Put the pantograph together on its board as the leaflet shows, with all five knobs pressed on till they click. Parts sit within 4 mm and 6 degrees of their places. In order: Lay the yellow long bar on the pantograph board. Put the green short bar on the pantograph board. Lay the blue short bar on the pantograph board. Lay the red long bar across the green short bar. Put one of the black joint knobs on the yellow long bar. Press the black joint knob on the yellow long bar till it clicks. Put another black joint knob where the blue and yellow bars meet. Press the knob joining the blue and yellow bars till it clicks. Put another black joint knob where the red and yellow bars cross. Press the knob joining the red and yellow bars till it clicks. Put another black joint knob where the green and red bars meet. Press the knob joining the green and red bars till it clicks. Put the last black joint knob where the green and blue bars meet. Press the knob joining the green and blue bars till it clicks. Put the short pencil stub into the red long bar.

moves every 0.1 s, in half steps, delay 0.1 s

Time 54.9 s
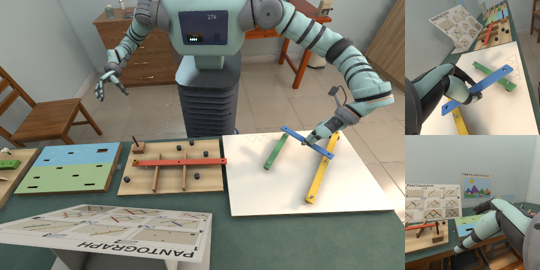C549 R407603400545557431439463430080t513490603i518589604m503590605e397598519 L581623348478595521576503565007t513474604i513444605m505464558e623585423

L502504502
hold
hold
hold
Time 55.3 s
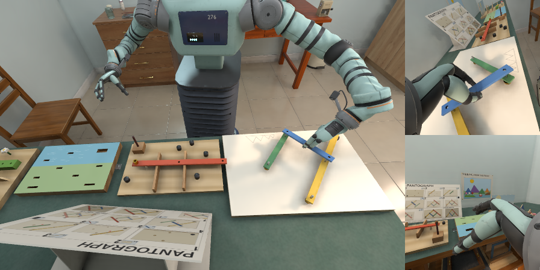C549 R407603400545557431439463430080t513490603i518589604m503590605e397598520 L582626348479595522577502564007t513474604i513444605m505464558e622586423

hold
L499498504500502500500
L499498504500502502500
L497500504
L498502502
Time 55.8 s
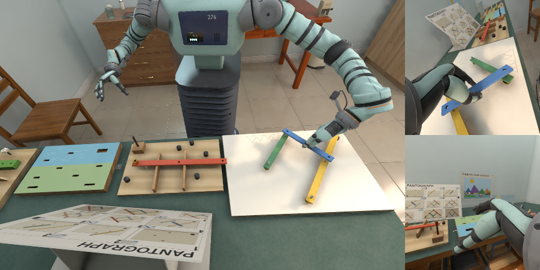C549 R407603400545557431439463430080t513490603i518589604m503590605e397598520 L582627348479595522577503563007t513474604i513444605m505464558e622586423

L500506502
L500506502
L500502502
hold
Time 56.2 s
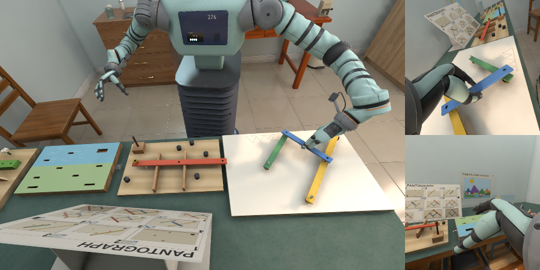C549 R407603400545557431439463430080t513490603i518589604m503590605e397598520 L582628348479595522577503563007t513474604i513444605m505464558e622587423

L500498502
hold
hold
hold
L500502502
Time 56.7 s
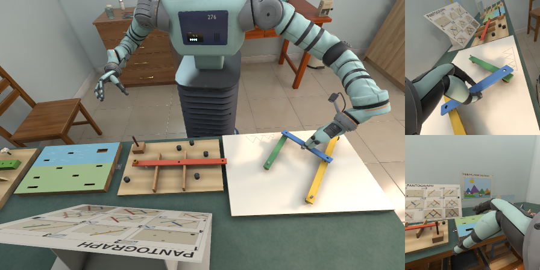C549 R407603400545557431439463430080t513490603i518589604m503590605e397598520 L582629348479595522577503563007t513474604i513444605m505464558e622587423

L500508502
L500510502
L500510502t500498500i501502500
Lt500499500i500501500
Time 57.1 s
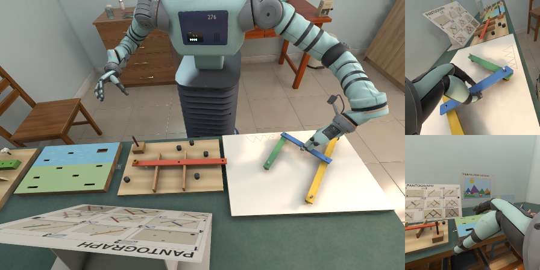C549 R407603400545557431439463430080t513490603i518589604m503590605e397598520 L582631349479595522577502563007t513474604i513444605m505464558e621588423

Lt500501500i500499500
Li500499500
Lt500502500i500498500
hold
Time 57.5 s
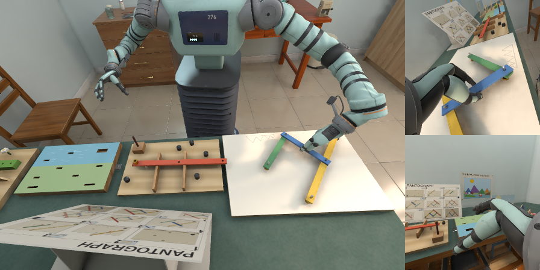C549 R407603400545557431439463430080t513490603i518589604m503590605e397598520 L582632349479595522577502563009t512475604i513443605m505464558e621589423

Lt500503500
Lt500503500i500501500m500500502
Li500501500
hold
Li500499500m500500502
Lt501501500
Lm500500502
L500492502t500501500
